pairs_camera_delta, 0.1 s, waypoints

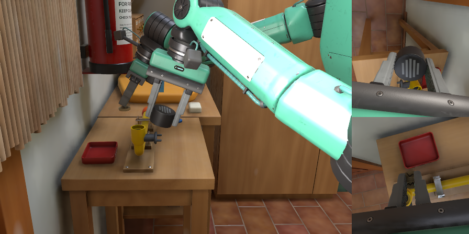R -136 -45 867, -49 81 31, 5 -33 94, 13. L -26 -4 657, -32 88 36, -94 -33 -3, 45. Base. Camera 428, 1 -94 -33

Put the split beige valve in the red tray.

R: position x=-39 y=+5 z=+34 rotation rx=-0.1 ry=+2.6 rz=+1.0 grip=-13 | L: position x=+0 y=+0 z=+0 rotation rx=+0.1 ry=-0.1 rz=-0.1 grip=-10 | base forward=+0 left=+0 turn_left=+0.0
